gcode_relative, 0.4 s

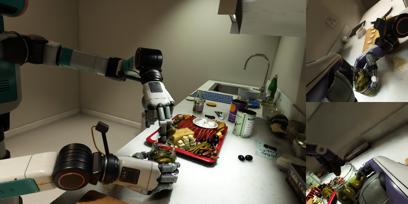R 693 68 968, 17 95 -26, 98 -17 0, 70, tips 15 2 123, 21 87 122, 4 87 123, -13 87 119, -28 81 107. L 642 99 1032, 12 -3 -99, -63 77 -9, 68, tips 15 10 122, 19 -31 74, 5 -116 120, -11 -90 119, -17 -29 64. Camera 829 -352 1258, -38 88 -28, 91 42 9

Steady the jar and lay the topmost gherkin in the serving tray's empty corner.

T1 G91 G1 X-0.3 Y0.8 Z0.0 A0.0 B0.0 C0.0 S54.9
T2 G91 G1 X-13.5 Y31.9 Z29.7 A0.2 B0.7 C-1.4 S66.8
T2 M100 (ring) -1.1 -0.5 0.2
